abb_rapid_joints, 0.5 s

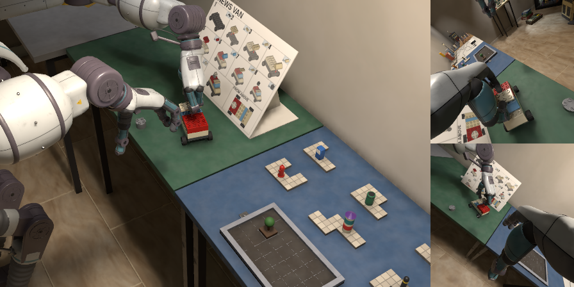R joints 105 140 -57 138 112 -53 4, 342 -532 246, 0 0 -100, 100 0 0, 119, tips 21 -14 152, 30 130 154, 6 130 155. L joints 125 -3 -87 78 109 -64 -37, 610 -373 100, 1 2 -100, 41 91 2, 14, tips 24 -33 134, 26 -79 136, 8 -56 79. Torso joints 283. Camera -180 -1359 1103, 49 55 -67, 75 -66 2
T_ROB_R: MoveAbsJ [104.6,139.8,-57.2,138.2,112.2,-52.9,3.8], vmax, fine, tool0;
T_ROB_R: g_MoveTo 119.0;
T_ROB_R: Set_thumb [21.3,-13.6,151.9];
T_ROB_R: Set_index [29.9,129.6,153.6];
T_ROB_R: Set_middle [5.7,130.3,154.5];
T_ROB_L: MoveAbsJ [124.7,-3.1,-86.6,78.5,108.6,-63.6,-36.9], vmax, fine, tool0;
T_ROB_L: g_MoveTo 13.6;
T_ROB_L: Set_thumb [24.0,-33.4,134.2];
T_ROB_L: Set_index [26.0,-79.0,135.9];
T_ROB_L: Set_middle [8.4,-55.6,78.6];
Set_torso [283.1];

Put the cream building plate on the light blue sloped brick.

T_ROB_R: MoveAbsJ [104.6,139.8,-57.2,138.2,112.2,-52.9,3.9], vmax, fine, tool0;
T_ROB_R: Set_thumb [21.2,-13.5,151.9];
T_ROB_R: Set_index [30.0,129.5,153.6];
T_ROB_L: MoveAbsJ [123.8,-6.4,-86.7,71.6,112.2,-69.2,-37.3], vmax, fine, tool0;
T_ROB_L: g_MoveTo 0.0;
T_ROB_L: Set_thumb [23.5,-36.4,132.1];
T_ROB_L: Set_index [26.9,-72.6,132.9];
T_ROB_L: Set_middle [8.4,-55.7,78.5];
